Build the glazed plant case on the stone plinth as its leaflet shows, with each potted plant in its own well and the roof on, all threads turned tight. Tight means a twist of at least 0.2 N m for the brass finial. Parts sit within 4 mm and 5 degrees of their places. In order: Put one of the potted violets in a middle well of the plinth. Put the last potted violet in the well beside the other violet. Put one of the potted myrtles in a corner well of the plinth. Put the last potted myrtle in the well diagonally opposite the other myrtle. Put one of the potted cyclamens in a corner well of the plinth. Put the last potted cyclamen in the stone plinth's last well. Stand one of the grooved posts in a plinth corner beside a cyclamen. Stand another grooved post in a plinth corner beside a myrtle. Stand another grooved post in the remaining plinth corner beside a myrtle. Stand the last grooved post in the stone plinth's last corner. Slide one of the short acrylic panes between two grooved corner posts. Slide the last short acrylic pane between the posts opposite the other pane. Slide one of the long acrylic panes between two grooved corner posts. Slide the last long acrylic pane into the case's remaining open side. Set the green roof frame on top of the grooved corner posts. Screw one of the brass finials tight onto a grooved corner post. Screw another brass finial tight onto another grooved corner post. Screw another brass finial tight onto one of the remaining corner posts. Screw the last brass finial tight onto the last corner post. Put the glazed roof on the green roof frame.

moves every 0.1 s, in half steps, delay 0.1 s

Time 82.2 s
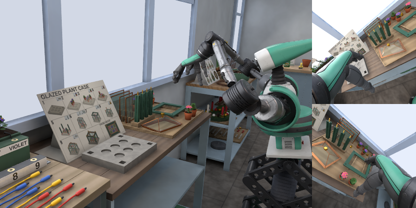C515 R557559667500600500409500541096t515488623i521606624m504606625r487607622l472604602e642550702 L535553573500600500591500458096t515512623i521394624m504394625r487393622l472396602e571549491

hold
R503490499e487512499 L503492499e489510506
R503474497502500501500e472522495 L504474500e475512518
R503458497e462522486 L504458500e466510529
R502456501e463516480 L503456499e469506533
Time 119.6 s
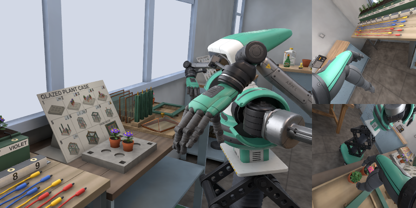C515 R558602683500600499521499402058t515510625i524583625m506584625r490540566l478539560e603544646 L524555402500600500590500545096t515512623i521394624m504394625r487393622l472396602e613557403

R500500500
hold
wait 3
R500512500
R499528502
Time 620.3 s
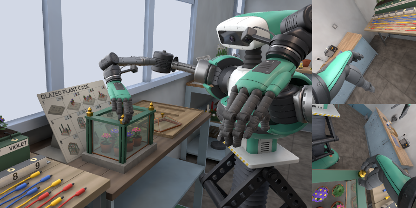C515 R469578503499600500563500422032t515523624i524570625m506570625r490540566l479539560e504534587 L540538375500600500581500558096t515512623i521394624m504394625r487393622l472396602e637524397

R503504499501394498500
R503504499503434499500
hold
R501500503503496499500
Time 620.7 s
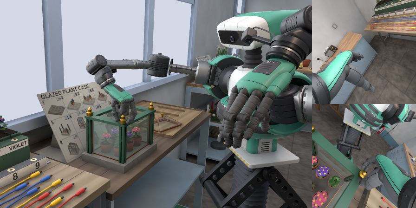C515 R469579503500600499596500471032t515523624i524570625m506570625r490540566l479539560e499536569 L540538375500600500581500558096t515512623i521394624m504394625r487393622l472396602e637523397

hold
Rt500501500i500499500m500499500
R501500498502502501500t500505500i500495500m500495500
R499500497502504501500
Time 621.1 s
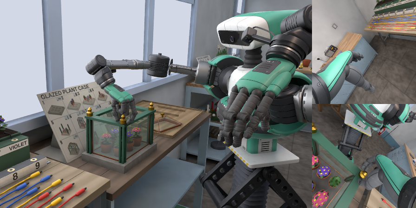C515 R469579503500600500596500472030t515524624i524569625m506569625r490540566l479539560e499536568 L540538375500600500581500558096t515512623i521394624m504394625r487393622l472396602e637523397

R500500500500510500500t500504500i500495500m500495500
R500500500500516500500t500499500
R502500501500530500500t500505499m500498499l500500499e506496533
R500500500500546500500t501512497i499496499m500496498r500500497l500500497
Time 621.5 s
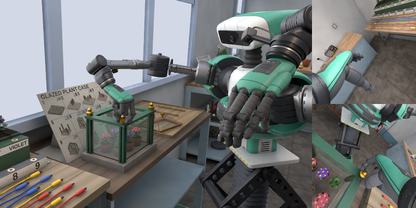C515 R469579503500600500593500464022t515527624i524564625m506564625r490540566l479539560e499536569 L540538375500600500581500558096t515512623i521394624m504394625r487393622l472396602e637523397

R499498502500572500500t502519494i499493497m500493496l501500497
R500498500500594500500i499493497r500500497e527494596
R502498501499610502500t502518495i499491498m499491497r500500497l501501498
R502498501497614501500i499491498l501501498e543478600
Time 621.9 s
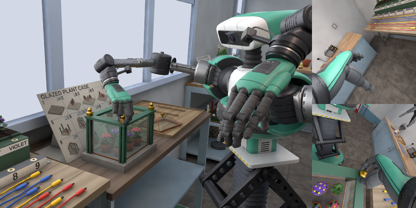C515 R469580503500600501562501421018t515531623i524563625m507564624r490540562l479539557e502535582 L540538375500600500581500558096t515512623i521394624m504394625r487393622l472396602e637524397

R502498501497614501500r500500497l500500498
R500498500499612502500l500500498
R501498498499606502500r500501497l500500498e540450545
R501498498499598502500e534436523
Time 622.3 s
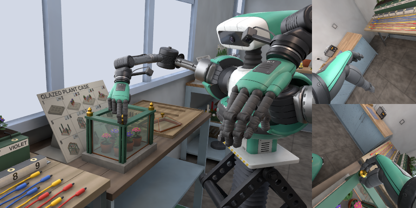C515 R469579503500600501488501401017t515530624i524562625m506563625r490540559l479540554e510530598 L540538375500600500581500558096t515512623i521394624m504394625r487393622l472396602e637524397

R500498500499594502500r500501498l500501498
R500498500500592500500
R500498500500592500500
R500498500502598501500r500501499l500501499
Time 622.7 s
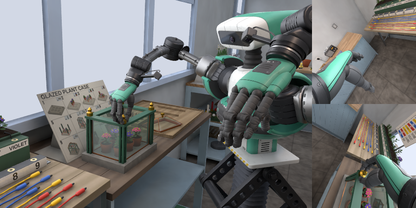C515 R469579503501600501431501428017t515531624i524562625m506563625r490541557l478541552e516519601 L540538375500600500581500558096t515512623i521394624m504394625r487393622l472396602e637524397

R500498500502608501500
R500498500502614501500
R500498500504616502500e478458398
R500498500504616502500
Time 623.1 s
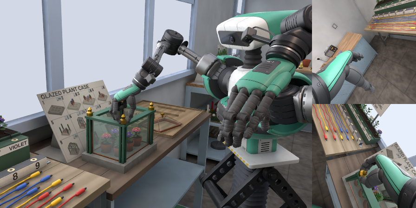C515 R469580503501600499400501492017t515531624i524562625m506563625r490542556l478542551e513511590 L540538375500600500581500558096t515512623i521394624m504394625r487393622l472396602e637524397

R500498500504616502500
R500498500502616501500e483496391
R500498500503616499500
R503498499503588499500
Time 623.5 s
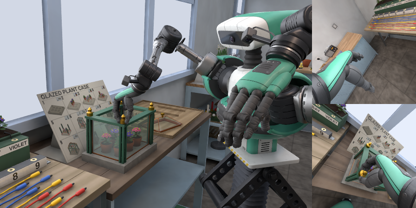C515 R469580503500600499425501566017t515530624i524562625m506563625r490542556l478542551e509507569 L540538375500600500581500558096t515512623i521394624m504394625r487393622l472396602e637524397

R503498499503546499500
hold
hold
hold
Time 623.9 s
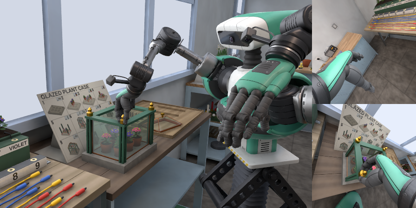C515 R469580503500600500448500585017t515531624i524562625m506563625r490542556l478542551e507509560 L540538375500600500581500558096t515512623i521394624m504394625r487393622l472396602e637524397

R503498499501498498500t501512496i499494498m500493497
R503496499501494498500t500503499i500498499m500498499
R502496501500482500500t500499500i500501500m500501500
R500494500500464500500t500499500i500501500m500501500
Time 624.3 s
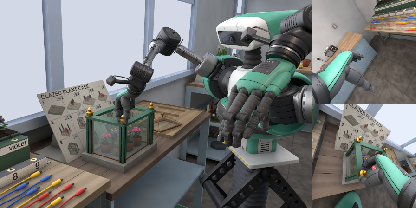C515 R469580503501600501445500584019t515530624i525563625m506564625r490542556l478542551e507509560 L540538375500600500581500558096t515512623i521394624m504394625r487393622l472396602e637524397

R500494500500430500500t500498500i500501500m500502500e511484552
R500494500500402500500t500498500i500502500m500502500
R501496503498386499500t500495500i499506500m500505500r500499502l500499501e520496604
R501498503498382499500r500499504l500498504
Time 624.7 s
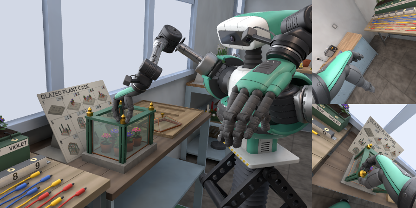C515 R469579503501600501411500545024t515527624i525565625m506567625r490542556l478542551e509507569 L540538375500600500581500558096t515512623i521394624m504394625r487393622l472396602e637524397

R499500502498380499500l501497504e522528613
R499500502498380499500r500499506l501499505
R499500502498386499500
R499500502497392501500r500499504l500500503e517546568
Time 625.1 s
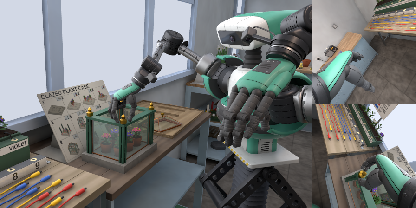C515 R469578503501600502406502466032t515524624i524570625m506571625r491540562l479539556e513511591 L540538375500600500581500558096t515512623i521394624m504394625r487393622l472396602e637524397

R497500501497398501500
R497500501498402499500r500500502l500500502
R497500501498404499500
R499500502499402497500
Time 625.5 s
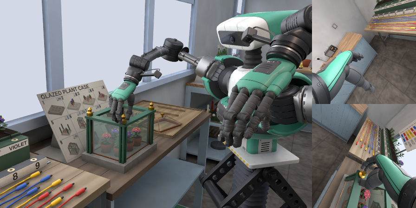C515 R469578503500600502450501413032t515523624i524570625m506571625r491540566l478539559e515520601 L540538375500600500581500558096t515512623i521394624m504394625r487393622l472396602e637524397

R499502502499400497500
R500502500499394497500
R499502497499386497500
R501500498499382497500e453528411
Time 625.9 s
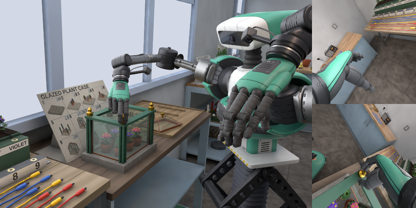C515 R469578503499600501519501402032t515523624i524570625m506571625r491540566l478539560e509531597 L540538375500600500581500558096t515512623i521394624m504394625r487393622l472396602e637524397

R501500498500380496500
R501502498499380497500e462508382
R501506498501382498500
R503504499503418499500
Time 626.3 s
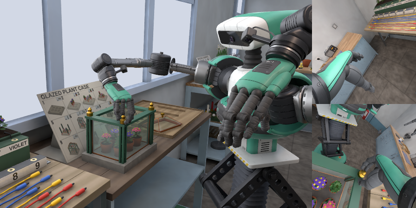C515 R469579503500600499585500447032t515523624i524570625m506571625r491540566l478539560e501535578 L540538375500600500581500558096t515512623i521394624m504394625r487393622l472396602e637524397

R503502499503462499500
hold
hold
hold
